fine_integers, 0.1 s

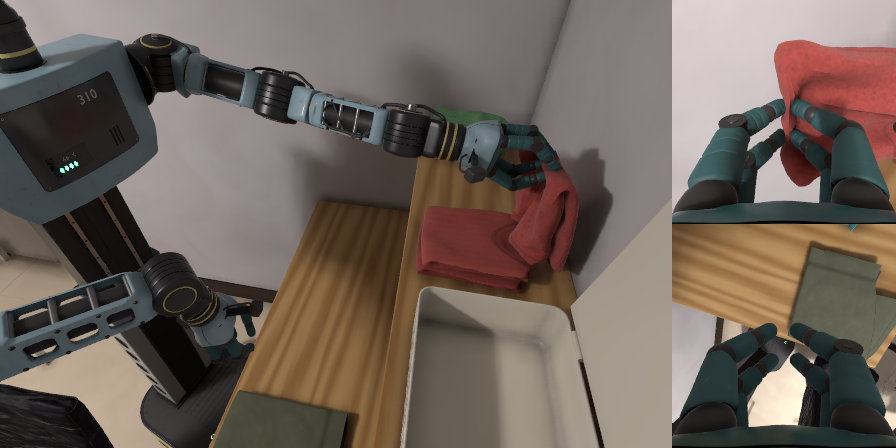R 459 -75 306, 8 24 -97, 52 -84 -16, 12, tips 19 -14 131, 19 14 131, -19 14 131, -19 -14 131. L 848 285 588, 96 26 -13, -13 -4 -99, 1, tips 19 13 129, 19 -3 131, -19 -2 131, -19 13 131. Base. Camera 816 -295 921, -39 63 -67, 87 49 -5
45942,-7501,30607,-28189,-7753,-2124,1159,1856,-1412,13090,1857,1368,13092,-1857,1422,13129,-1857,-1386,13092,84768,28515,58756,-14308,10931,-9594,68,1928,1339,12858,1857,-349,13088,-1857,-231,13146,-1857,1324,13070,0,0,0

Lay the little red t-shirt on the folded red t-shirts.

45935,-7505,30601,-28190,-7752,-2125,1126,1856,-1358,13107,1857,1401,13103,-1857,1448,13114,-1857,-1374,13096,83055,28135,58053,-14310,10947,-9604,0,1873,-854,11681,1857,3175,10169,-1857,3460,10002,-1857,-2480,10450,2,-9,-4
